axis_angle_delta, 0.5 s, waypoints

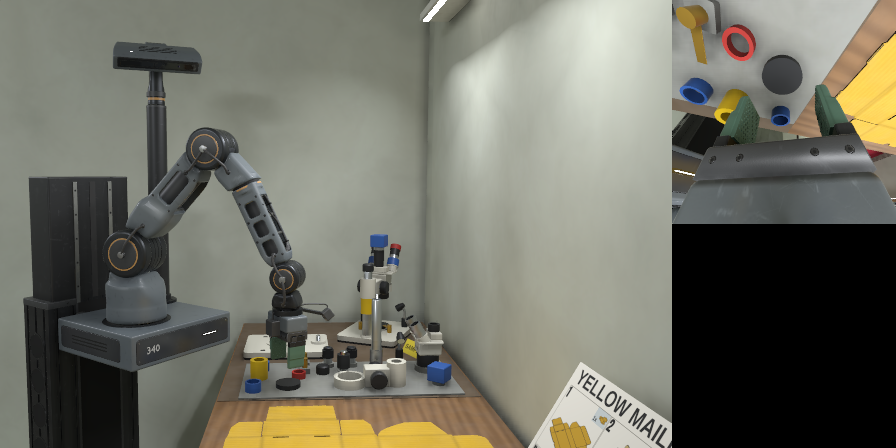R 407 148 878, -1 -1 -100, 93 -37 -1, 70. Base. Camera 1277 -910 1306, -57 82 -9, 82 57 1

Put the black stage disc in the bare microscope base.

position: 0.0 0.6 -5.5; rotation: 0.30 -0.87 0.40 0.7
base: 0.0 0.0 0.0
